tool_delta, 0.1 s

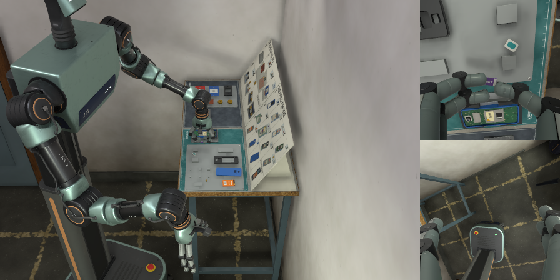R -48 1156 830, 27 96 13, -30 21 -93, 126, tips 0 -75 146, 12 74 147, -12 74 147. L -44 1399 1589, 0 100 0, -99 0 16, 7, tips 0 14 130, 12 -12 131, -12 -8 130. Base. Camera 2269, 0 66 75, 100 1 0

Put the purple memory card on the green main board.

R500500500500500500500i500500500m500500500 L475505501500499541498t500498499i500502499m500500500 B500500500
